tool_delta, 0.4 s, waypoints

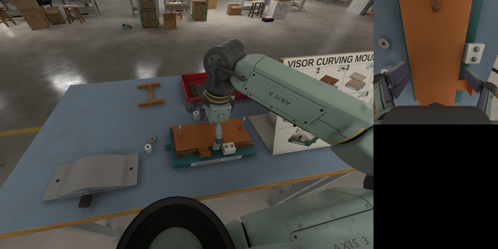R 80 378 304, 0 100 0, 17 0 -99, 116. Base. Head -10 48. Camera 1284, 0 74 67, 100 0 0

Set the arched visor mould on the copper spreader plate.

R498500481500500500487 B500500500
